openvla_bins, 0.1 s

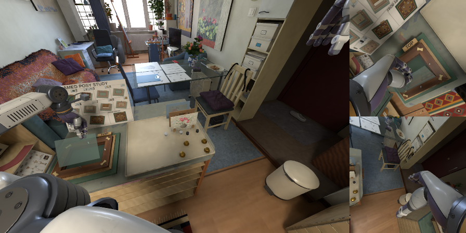R 373 -181 292, 0 75 66, 42 -60 68, 96, tips 15 -12 123, 21 106 124, 4 106 125, -13 107 122, -28 104 102. L -458 98 576, 17 98 4, 21 1 -98, 0, tips 15 -41 124, 23 -52 125, 7 -52 125, -10 -43 56, -22 -42 51. Base. Head 25 41. Camera 600, 0 -75 -66

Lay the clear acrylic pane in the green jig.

128 128 128 128 128 128 255 128 128 128 128 128 128 128 128 128 128 128 128 128 128 128 128 129 130 128 129 126 0 128 128 128 128 128 128 128 128 128 128 128 128 128 128 128 128 128 128 128 128
